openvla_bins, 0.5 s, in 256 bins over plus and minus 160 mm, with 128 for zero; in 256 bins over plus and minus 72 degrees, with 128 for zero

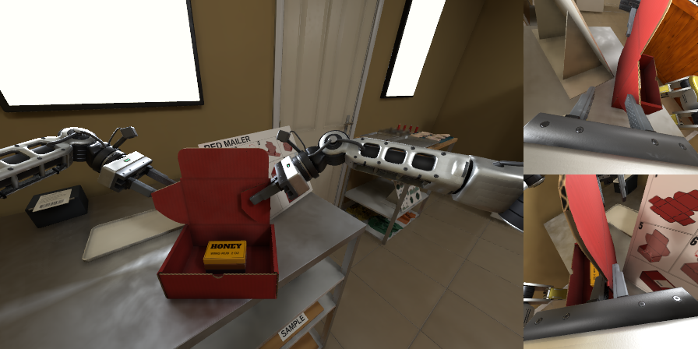R -14 54 422, -82 53 22, -2 -41 91, 8. L -248 39 451, 82 51 25, 2 41 -91, 54. Base. Camera 1258, 0 -90 -43

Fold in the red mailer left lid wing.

128 128 128 128 128 128 0 170 140 101 128 128 128 127 128 128 128
